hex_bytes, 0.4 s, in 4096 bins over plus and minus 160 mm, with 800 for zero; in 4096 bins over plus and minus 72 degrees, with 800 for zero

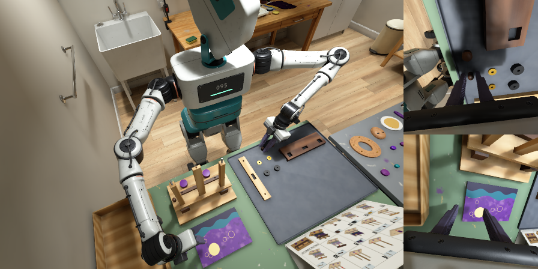R -97 809 78, 25 96 11, 88 -28 39, 66. L 258 881 535, -29 95 -12, 40 0 -92, 26. Base. Camera 906, -7 81 59, 100 8 0

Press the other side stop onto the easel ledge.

8008008008008008007B0806804810800800800CC1800800800
